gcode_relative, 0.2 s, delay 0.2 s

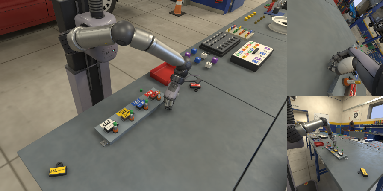R 520 23 873, -1 0 -100, 18 -98 0, 7, tips 13 29 104, 20 48 106, 5 49 105, -9 36 47. Base. Camera 852 -548 1524, -49 55 -68, 72 69 4

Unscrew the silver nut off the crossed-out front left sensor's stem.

G91 G1 X0.0 Y0.0 Z0.0 A0.0 B0.0 C0.0 S0.0
